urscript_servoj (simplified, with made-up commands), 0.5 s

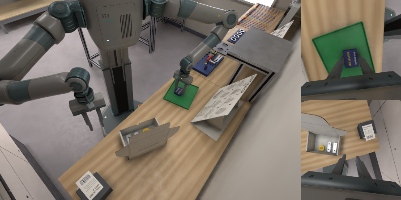R joints 68 52 -69 129 -108 98 -108, 516 -248 271, 17 0 -98, 1 -100 0, 40. L joints 73 68 -130 131 -139 57 -160, 306 366 23, 0 0 -100, -88 -48 0, 54. Torso joints 896. Base. Camera 943 -199 954, -54 28 -79, 40 91 4
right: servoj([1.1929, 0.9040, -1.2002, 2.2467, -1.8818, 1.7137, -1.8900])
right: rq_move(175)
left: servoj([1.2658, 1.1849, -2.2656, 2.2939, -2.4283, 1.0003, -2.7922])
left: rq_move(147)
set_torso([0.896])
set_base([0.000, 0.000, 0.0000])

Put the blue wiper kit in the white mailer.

right: servoj([1.1921, 0.9035, -1.2008, 2.2434, -1.8827, 1.7124, -1.8926])
left: servoj([1.3980, 1.0422, -2.1125, 2.4092, -2.1827, 1.2039, -2.3969])
left: rq_move(167)
set_base([0.000, 0.000, -0.0002])
